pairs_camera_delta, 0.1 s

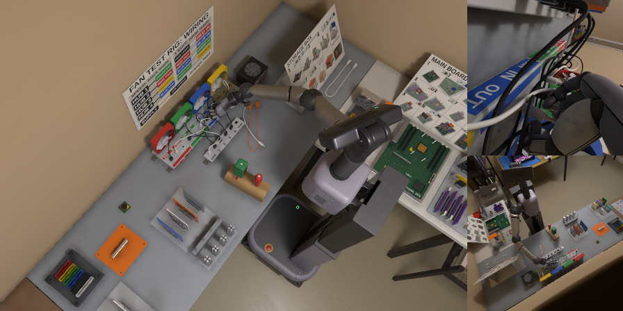R -104 -206 1783, -73 -5 68, -42 82 -39, 12, tips 16 21 90, 15 55 92, 6 36 62, -8 34 56. Base. Camera 2443, 5 -36 -93

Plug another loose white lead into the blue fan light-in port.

position x=+0 y=-1 z=-4 rotation rx=-3.1 ry=+10.5 rz=-4.4 grip=-2 thumb thumb_x=-2 thumb_y=+2 thumb_z=+0 index index_x=+0 index_y=+0 index_z=+0 middle middle_x=+0 middle_y=+0 middle_z=-1 ring ring_x=+0 ring_y=+0 ring_z=+0 | base forward=+0 left=+0 turn_left=+0.0
